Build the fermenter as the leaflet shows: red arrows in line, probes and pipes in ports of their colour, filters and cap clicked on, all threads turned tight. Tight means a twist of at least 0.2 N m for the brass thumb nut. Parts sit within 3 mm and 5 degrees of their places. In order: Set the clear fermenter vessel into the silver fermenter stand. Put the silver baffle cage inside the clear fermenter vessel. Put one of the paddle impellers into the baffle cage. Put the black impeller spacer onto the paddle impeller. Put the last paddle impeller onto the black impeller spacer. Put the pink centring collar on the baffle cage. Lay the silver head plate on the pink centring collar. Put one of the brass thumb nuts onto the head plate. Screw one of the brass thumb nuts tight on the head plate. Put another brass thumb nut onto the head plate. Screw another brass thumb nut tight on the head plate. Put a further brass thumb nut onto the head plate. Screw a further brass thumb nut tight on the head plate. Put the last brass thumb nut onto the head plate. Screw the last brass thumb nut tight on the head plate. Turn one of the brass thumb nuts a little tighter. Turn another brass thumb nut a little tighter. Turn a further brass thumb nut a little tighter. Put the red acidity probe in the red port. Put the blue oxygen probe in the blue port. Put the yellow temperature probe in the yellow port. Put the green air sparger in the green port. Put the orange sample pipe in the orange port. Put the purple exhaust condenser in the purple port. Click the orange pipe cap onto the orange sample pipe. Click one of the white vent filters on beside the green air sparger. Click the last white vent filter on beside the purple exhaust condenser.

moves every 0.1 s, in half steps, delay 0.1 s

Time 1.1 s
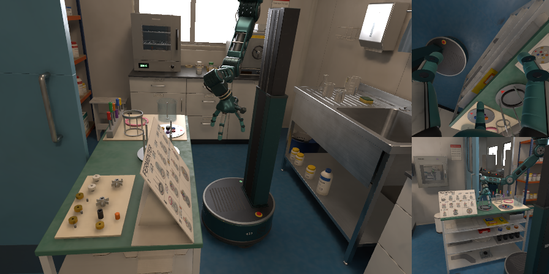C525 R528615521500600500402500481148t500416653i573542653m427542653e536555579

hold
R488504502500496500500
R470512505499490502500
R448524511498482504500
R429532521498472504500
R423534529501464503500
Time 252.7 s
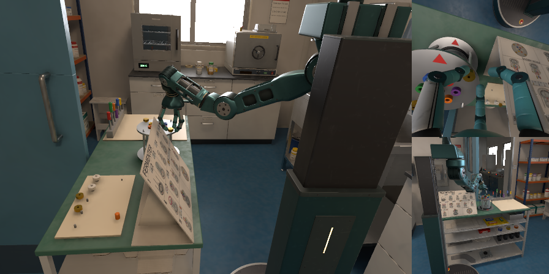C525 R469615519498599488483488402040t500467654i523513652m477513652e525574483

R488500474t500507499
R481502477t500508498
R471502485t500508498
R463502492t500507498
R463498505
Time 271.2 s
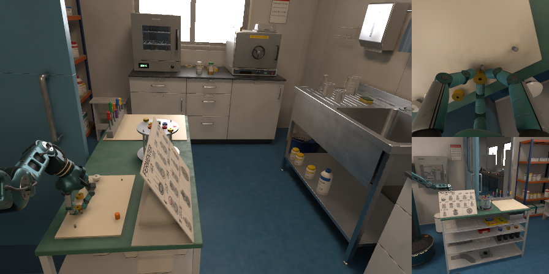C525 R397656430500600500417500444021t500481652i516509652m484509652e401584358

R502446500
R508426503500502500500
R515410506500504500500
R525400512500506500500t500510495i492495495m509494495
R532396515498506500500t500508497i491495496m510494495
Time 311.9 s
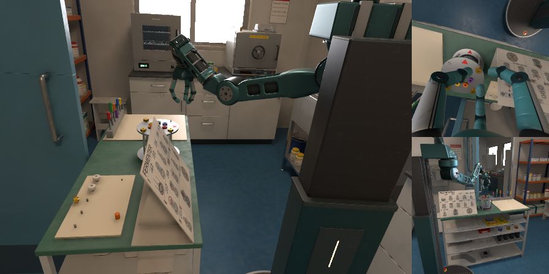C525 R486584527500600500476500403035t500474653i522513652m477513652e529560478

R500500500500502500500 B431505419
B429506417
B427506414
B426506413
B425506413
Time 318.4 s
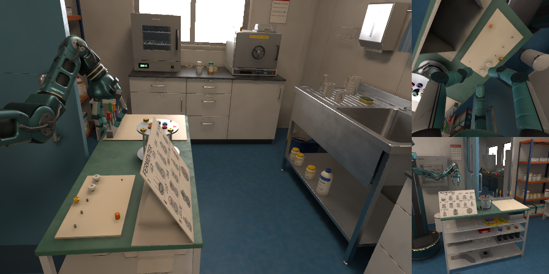C525 R417584453500600500404500471035t500474653i522513652m477513652e397560391

B508499575
R500500500 B509499579
B509499582
B508499583
B508499579
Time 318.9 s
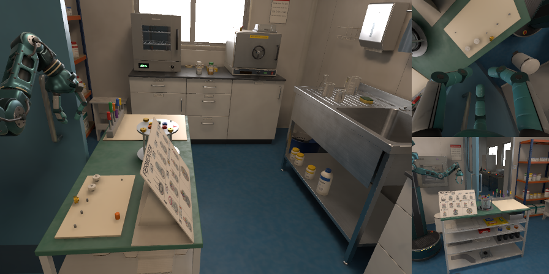C525 R382584461500600500414500449035t500474653i522513652m477513652e380560396

B508499572
B507499563
B506499552
R504498500 B505499539
B503499524
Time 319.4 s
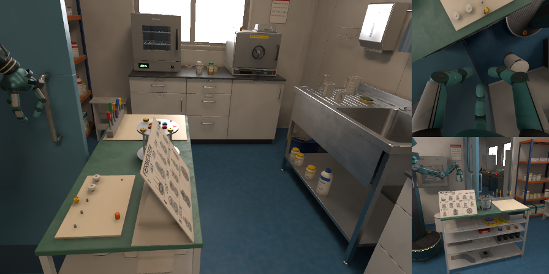C525 R350584460500600500427500432035t500474653i522513652m477513652e361560396

hold
R503500499
hold
hold
hold
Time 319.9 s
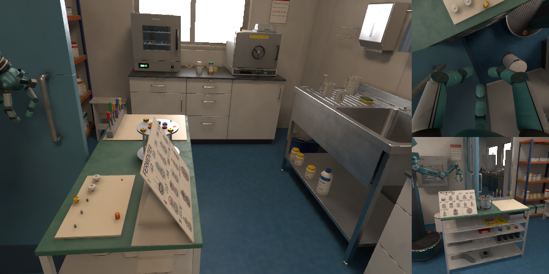C525 R346584459500600500429500430035t500474653i522513652m477513652e358560396

hold
hold
hold
R500502500 B500500500
R500512500e500514500
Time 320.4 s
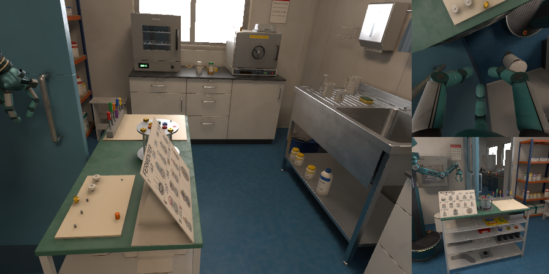C525 R346584460500600500429500430035t500474653i522513652m477513652e358560396

R500530500e500530500
R500544500e500544500
R500548500e500548500
R501542498e500544500
R501528498e500530500
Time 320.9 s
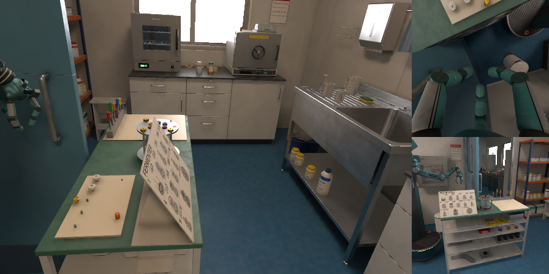C525 R346593460500600500429500430035t500474653i522513652m477513652e358568396

hold
hold
hold
hold
R514498496506502494500t500498500i502501500m499501500
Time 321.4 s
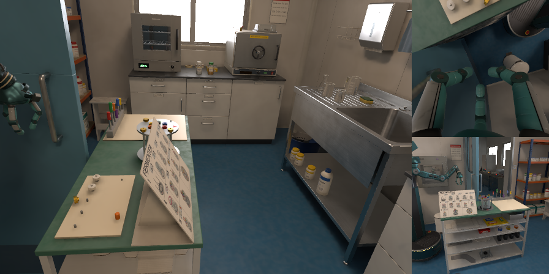C525 R346595459500600500429500430035t500474653i522513652m477513652e358572396

R526498492512504488500t500496500i503502500m497502500
R541520485517508482500
R551544481520510477500
R555560477522512471500
R555558477523512469500
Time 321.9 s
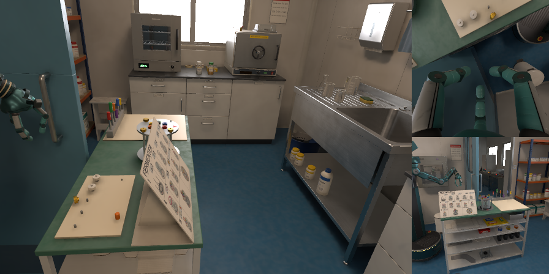C525 R356601457514598513426519435042t500470653i525515652m475515652e359583391

R556558475523512469500
R556558475523510469500
R555560474524510468500
R553558473524512468500
R551558472521512468500
